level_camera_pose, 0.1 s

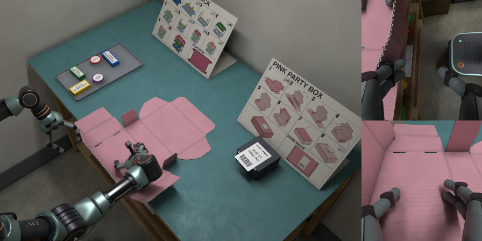R -204 1210 782, -44 64 63, 78 -9 62, 76, tips 0 -47 145, 12 46 147, -12 46 146. L -432 1197 828, 46 85 -27, -75 20 -63, 58, tips 0 38 146, 12 -36 147, -12 -37 147. Base. Camera 1231, 0 79 62, 100 0 0
R449802446456564563578491562076t500500500i500500500m500500500 L392799457546585473425520437058t500500500i500500500m500500500 B500500500

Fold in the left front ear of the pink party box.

R448805445457565563578492562077t500499500m500500501 L399797459546585473425520437058i500499500
